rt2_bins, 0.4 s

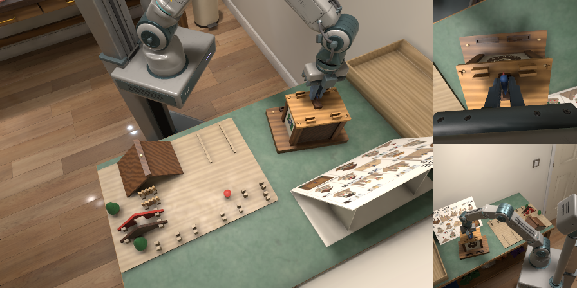R 621 -17 172, 1 0 -100, 85 53 0, 13. Base. Camera 583 -628 841, -24 43 -87, 92 39 -6

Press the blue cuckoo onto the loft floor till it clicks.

0 128 129 137 128 128 128 254 128 128 128
